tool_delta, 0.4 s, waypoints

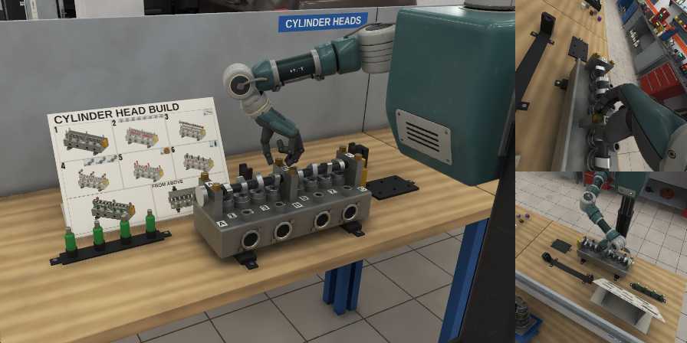R 67 469 1100, -1 100 -1, 99 1 10, 28, tips 15 25 124, 25 68 125, 6 68 125, -10 41 66, -21 39 60. Base. Camera 640, 1 42 91, 100 -3 0

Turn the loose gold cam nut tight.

R498500500500501394501i499501500m500501500r500500499l500500500 B500501501
